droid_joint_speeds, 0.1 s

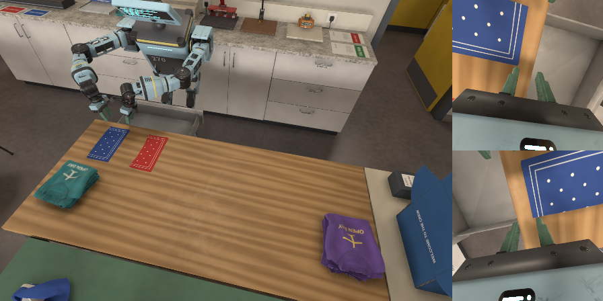R joints 118 35 -97 77 100 -75 -50, 605 -194 867, 0 21 -98, 100 0 0, 34. L joints 110 -1 -83 56 86 -81 -35, 593 -63 866, 0 -21 -98, -100 1 0, 34. Torso joints 386. Base. Camera 1590 691 1865, -66 -11 -74, -20 98 4

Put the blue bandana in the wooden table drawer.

[-0.01, -0.02, 0.00, -0.03, 0.00, 0.00, -0.01, 0.69, 0.02, -0.13, 0.03, -0.29, 0.01, -0.01, -0.17, 0.69, 0.000, 0.000, 0.000, 0.00]
